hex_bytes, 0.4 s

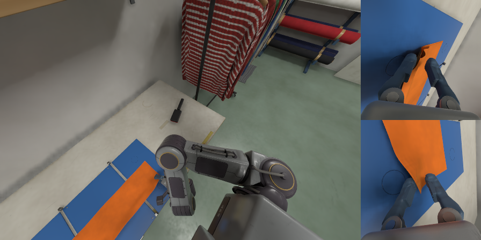R -107 664 56, -74 62 26, -50 -77 40, 15. L -405 660 -329, -65 64 41, -51 -77 39, 15. Base. Head -52 59. Camera 1556, 0 86 51, 100 0 0

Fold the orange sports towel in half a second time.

6FE83B7718067FD7FF91E92583E7C1800800800924800800800800800
